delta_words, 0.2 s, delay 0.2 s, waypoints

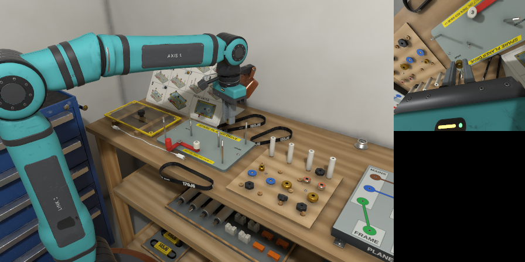R 81 480 873, 1 100 0, -53 1 85, 17. Camera 612, -2 51 86, 100 5 0

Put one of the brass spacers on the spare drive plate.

R left 110 away 80 ccw 3 tipleft 1 close 16
